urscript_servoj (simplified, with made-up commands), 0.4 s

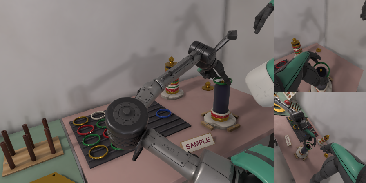R joints 158 51 -64 92 -68 111 -153, 420 -198 365, 0 -1 -100, 87 50 -1, 96, tips 15 -12 123, 21 106 124, 4 106 125, -13 107 122, -28 104 102. L joints 139 38 -83 108 98 -54 69, 520 -81 194, -15 -57 -81, -93 36 -7, 66, tips 18 -12 126, 24 -97 126, 3 -90 126, -10 -40 66, -21 -39 59. Torso joints 56. Base. Camera -43 504 507, 84 -35 -41, -41 -91 -9
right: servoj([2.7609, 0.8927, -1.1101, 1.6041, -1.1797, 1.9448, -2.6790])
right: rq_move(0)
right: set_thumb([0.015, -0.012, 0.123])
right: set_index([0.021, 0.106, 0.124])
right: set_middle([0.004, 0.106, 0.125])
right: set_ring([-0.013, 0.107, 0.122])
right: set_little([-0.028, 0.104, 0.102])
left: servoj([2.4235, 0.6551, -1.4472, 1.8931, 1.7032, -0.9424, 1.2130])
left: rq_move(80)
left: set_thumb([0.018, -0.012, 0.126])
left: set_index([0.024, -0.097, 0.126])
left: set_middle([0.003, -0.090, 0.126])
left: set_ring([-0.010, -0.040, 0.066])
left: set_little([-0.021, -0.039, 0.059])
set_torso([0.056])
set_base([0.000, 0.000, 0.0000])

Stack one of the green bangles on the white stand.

right: servoj([2.7631, 0.8912, -1.1096, 1.6020, -1.1798, 1.9463, -2.6790])
left: servoj([2.3592, 0.6964, -1.5282, 1.9994, 1.5712, -0.8425, 1.2833])
left: rq_move(119)
left: set_thumb([0.018, -0.019, 0.126])
left: set_middle([0.004, -0.085, 0.126])
left: set_ring([-0.010, -0.041, 0.066])
